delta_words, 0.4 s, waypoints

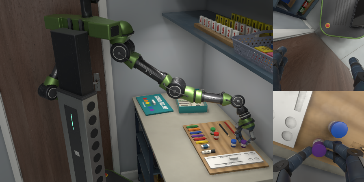R 570 955 1384, 0 100 0, -60 0 80, 22, tips 0 -20 145, 12 19 147, -12 18 146. L -410 1088 1936, 13 98 16, -62 21 -75, 126, tips 0 75 145, 12 -74 147, -12 -74 147. Base. Camera 1857, -2 41 91, 100 4 0

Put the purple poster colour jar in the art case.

R left 8 up 46 away 25 ccw 1 close 16t500511496i500491497m500493498 B500500500
